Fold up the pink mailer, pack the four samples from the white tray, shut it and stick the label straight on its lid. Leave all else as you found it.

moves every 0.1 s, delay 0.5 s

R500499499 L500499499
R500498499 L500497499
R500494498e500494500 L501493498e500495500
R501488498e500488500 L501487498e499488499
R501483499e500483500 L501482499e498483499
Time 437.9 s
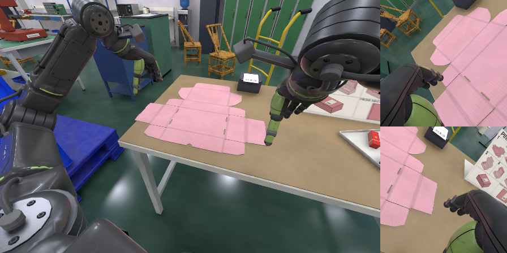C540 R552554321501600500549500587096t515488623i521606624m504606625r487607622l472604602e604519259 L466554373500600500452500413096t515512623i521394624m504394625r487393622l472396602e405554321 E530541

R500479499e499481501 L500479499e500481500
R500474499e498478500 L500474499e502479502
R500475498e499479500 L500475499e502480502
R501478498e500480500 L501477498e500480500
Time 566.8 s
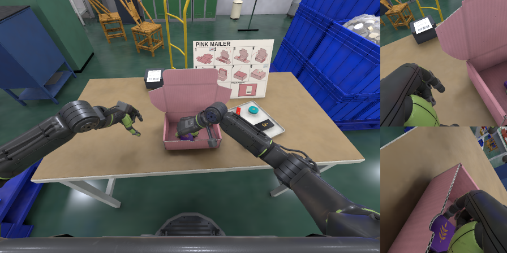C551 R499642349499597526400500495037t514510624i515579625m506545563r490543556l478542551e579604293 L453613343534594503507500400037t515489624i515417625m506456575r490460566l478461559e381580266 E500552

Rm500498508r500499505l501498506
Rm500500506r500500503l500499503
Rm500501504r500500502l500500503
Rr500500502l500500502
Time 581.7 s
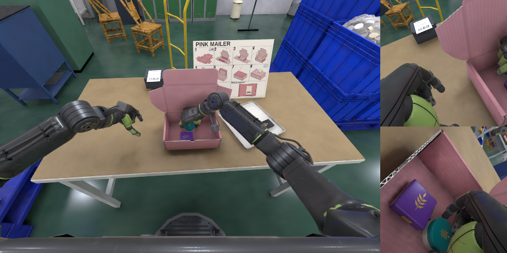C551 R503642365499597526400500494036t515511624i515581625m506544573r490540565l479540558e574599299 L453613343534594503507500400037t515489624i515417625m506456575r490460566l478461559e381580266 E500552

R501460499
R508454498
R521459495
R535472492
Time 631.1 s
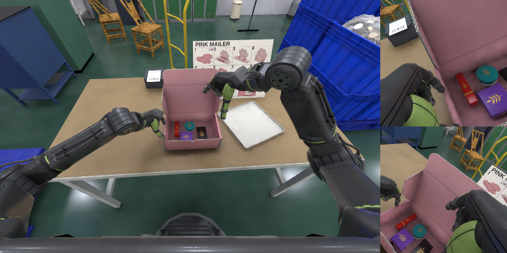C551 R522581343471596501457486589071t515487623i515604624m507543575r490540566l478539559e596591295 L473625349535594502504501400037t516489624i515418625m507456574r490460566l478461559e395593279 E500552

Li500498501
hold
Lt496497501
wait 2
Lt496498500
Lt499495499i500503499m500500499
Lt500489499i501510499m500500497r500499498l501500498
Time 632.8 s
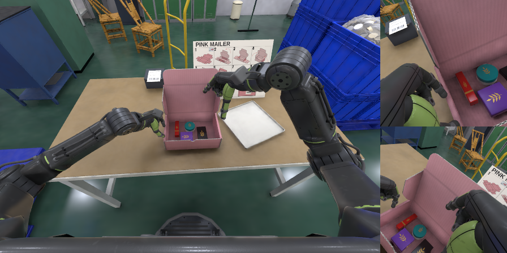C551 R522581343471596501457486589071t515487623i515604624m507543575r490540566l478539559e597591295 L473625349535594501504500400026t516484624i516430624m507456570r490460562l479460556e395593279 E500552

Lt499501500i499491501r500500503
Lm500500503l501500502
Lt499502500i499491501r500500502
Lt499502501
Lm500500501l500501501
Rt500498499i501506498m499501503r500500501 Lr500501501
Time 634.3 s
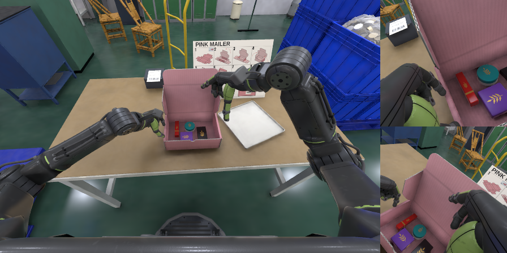C551 R522581343471596501457486589096t515471614i519623615m501581615r487560606l478544588e596591295 L473625349535594502504500400030t516486624i515425624m507456572r490460564l479461558e395593279 E500552

R496492507499498501500t501503502m500496503r500497503l501497504
R494489511499497501500t500503504i500496504m500496504r500495504
R493486513499496501500t500503503i500497503m500496504r500495504l502496504 Ll500500501
R493485514499496502500t500503503i500496503m500496504r500495504l501496504
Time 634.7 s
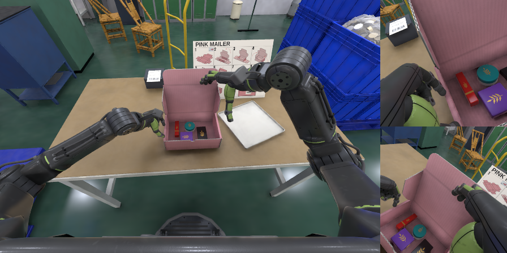C551 R522581343471596501457486589096t514463607i521630607m504629609r487629606l468623586e597591295 L473625349535594502504500400030t516486624i515425624m507456572r490460564l479461558e395593279 E500552

R492484514499496502500t500507505i500495504m500495504r500495504l501496504
R492484514499496502500t500509506i500496504m500495504r500495504
R492485513499496502500t500510506i500492506m500495504r500495504l500497503
R493485513500496502500t500507504m500495503r500495504l500496504
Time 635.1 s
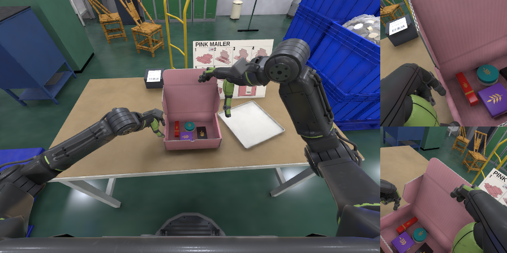C551 R521578346470595499454487588096t515467609i521625611m504626612r487627608l470621588e594588298 L473625349535594502504500400030t516486624i515425624m507456573r490460564l479461558e395593279 E500552

R493485515500496502500t500506503i500492504m500494503r500494503l500492507
R492485518499496502500t500505503i500494504m500494504r500494503l500495504
R490485522499496502500t500505503i500495503r500494503l500496503
R489489532499496503500i500496502m500495503l500496503
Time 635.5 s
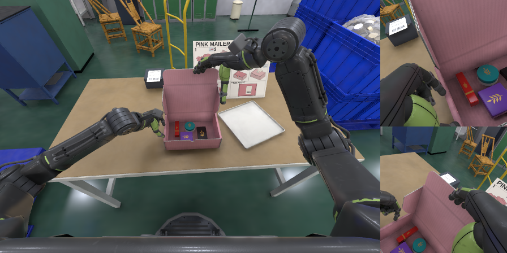C551 R517572352468595495449487585096t515474615i521620616m504620617r487620613l472617593e589583304 L473625349535594502504500400031t516486624i516425624m507456573r490460564l478461559e395593279 E500552

R488493543499497504500m500495502r500497502
R487498548499498504500t500506502i500495502m500497501
R487499549500498503500t500501501i500500501
R489500543500498503500t500499500
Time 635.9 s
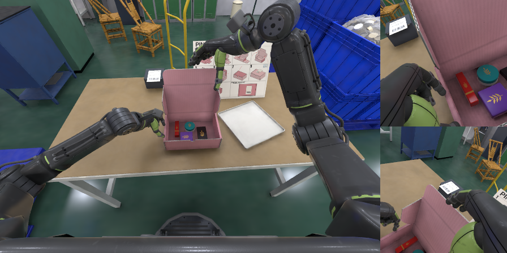C551 R513565359466594491444487582096t515483620i521611621m504614621r487613618l471610599e584578309 L473625349535594502504500400031t516486624i515425625m507456573r490460564l478461559e395593279 E500552

R491500537500498503500
R493501532500499502500
R494509527500500502500
R496520521501500502500
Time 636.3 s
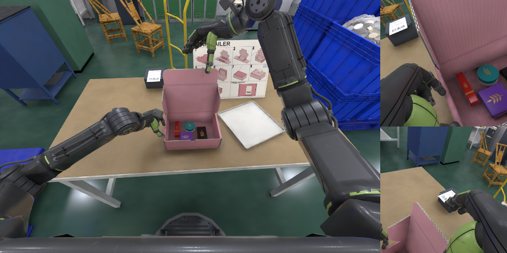C551 R507562378461591486440486579096t515488623i521606624m504608624r487609620l471606601e570566316 L473625349535594502504500400031t516486624i515425625m507456573r490460564l478461559e395593279 E500552

R499529513
R501531504
R502522493
R503508483501501499500
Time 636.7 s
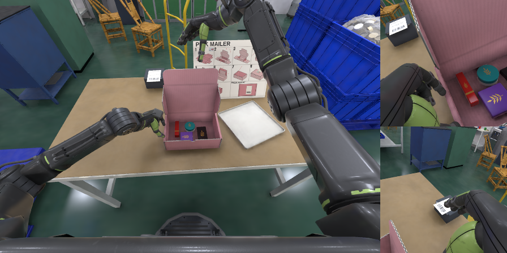C551 R503562393459590484438486577096t515486623i521606624m504608624r487609621l471605602e560554318 L473625349535594502504500400031t516486624i516425625m507456573r490460564l478461559e395593279 E500552

R504500477501501498500
R504500474500501498500
R503502467500502498500
R503505459501503497500e528531487
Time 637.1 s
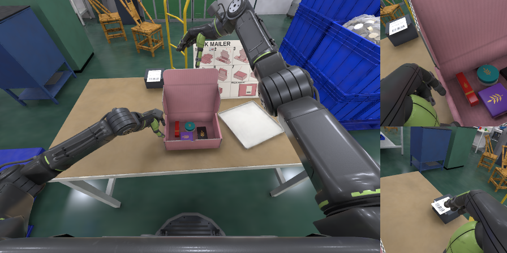C551 R501573398457589484438484577096t515486622i521606624m504608624r487609621l471605602e555553318 L474625348535594502504500400031t517486624i516425625m507456573r490460564l478461559e396593279 E500552

R504508456501504496500
R505511456501504496500
R504512462501504496500
R503511471501504497500
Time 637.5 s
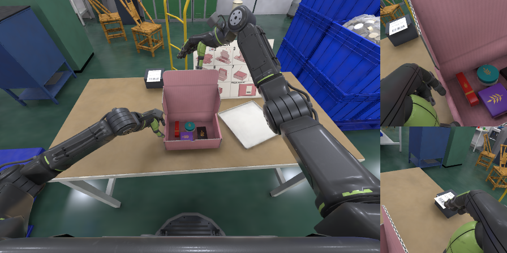C551 R502576388460591486439485578096t515486623i521606624m504608624r487609621l471605602e566572315 L473625348535594502504500400031t517486624i516425625m507456573r490460564l478461559e395593278 E500552

R502506484501502498500t502498499
hold
R500499499t502497499
R500499499t502497499
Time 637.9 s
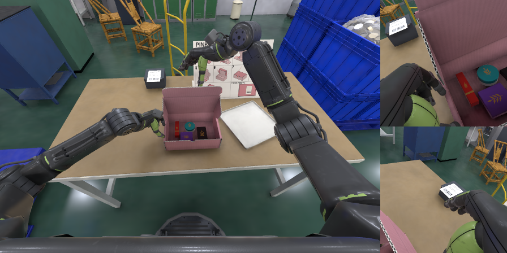C551 R504580372464593491443486581096t514488623i521606624m504608624r487609621l471605602e576582309 L473626348535594502504500400031t516486624i516425625m507456573r490460564l478461559e395593278 E500552

R501500498t502497499
R503507491501504499500
R505516481502508497500
R506526473503511495500
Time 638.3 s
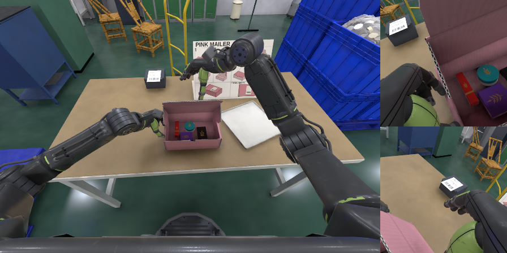C551 R505583364467594494446487583096t515488623i521606624m504608624r487609621l471605602e579586306 L473626349535594502504500400031t516486624i516425625m507456573r490460564l478461559e395593279 E500552

R507533469504513493500
R506535472504513494500
R505533477504512495500
R505530482503510496500
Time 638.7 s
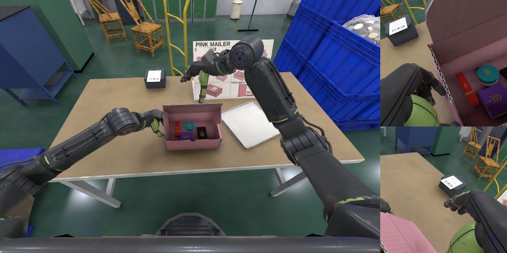C551 R505586361468595496449487585096t516486622i521606624m504608624r487609621l471605602e580587305 L473626349535594502504500400031t516486624i515425625m507456573r490460564l478461559e395593278 E500552

R504529486503509496500t500500501
R504528489504509496500
R503526491504508496500
R502525490504506496500
